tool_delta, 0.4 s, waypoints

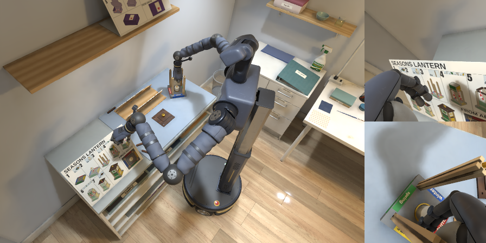R 16 1297 1427, -18 90 41, 23 44 -87, 0, tips 14 36 125, 23 52 125, 7 51 125, -10 43 56, -22 42 51. L -283 1086 688, 0 100 0, 99 0 12, 37, tips 15 -21 125, 24 -73 126, 6 -73 126, -10 -40 66, -21 -39 60. Base. Camera 1415, 3 79 61, 100 -4 0

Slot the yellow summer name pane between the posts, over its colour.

R500500503500499500499t499504499i500499501m499497499r500500500l500500500 L501500500500500500501t500500500m500499500r500500500l500500500 B500500500
